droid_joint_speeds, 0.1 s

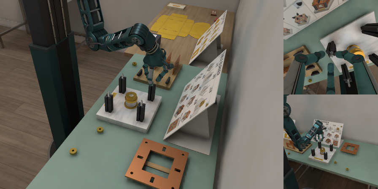R joints 20 8 113 33 -93 140, 443 -60 149, 0 6 -100, -85 -52 -3, 33, tips 0 -26 153, 21 12 153, -22 12 153. Torso joints 811. Base. Camera 659 -936 768, -23 75 -62, 94 33 5

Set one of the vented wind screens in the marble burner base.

[-0.53, 0.21, 0.28, 0.13, -0.47, 0.13, 0.82, 0.000, 0.029, -0.005, 0.000, 0.000, 0.000, 0.015, -0.008, 0.005, 0.000, 0.000, 0.000, 0.00]
